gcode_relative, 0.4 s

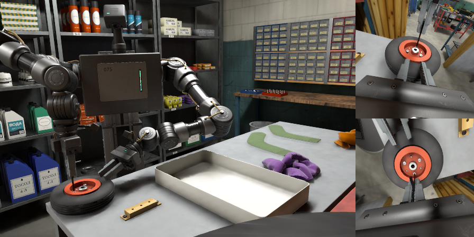R 524 -223 111, 0 0 -100, 94 35 0, 4. L 476 -123 64, 42 -82 -39, -89 -45 0, 28. Base. Camera 1403 -138 460, -93 28 -23, 30 95 -3

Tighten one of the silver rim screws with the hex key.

T1 G91 G1 X0.0 Y-0.1 Z-6.5 A0.1 B0.0 C9.2 S0.0
